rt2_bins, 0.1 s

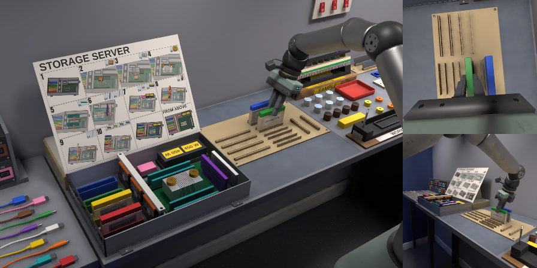R 674 -87 67, 0 35 -94, 100 0 0, 15. Camera -227 790 825, 68 -46 -57, -53 -85 4

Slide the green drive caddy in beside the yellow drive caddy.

0 127 133 137 128 128 128 255
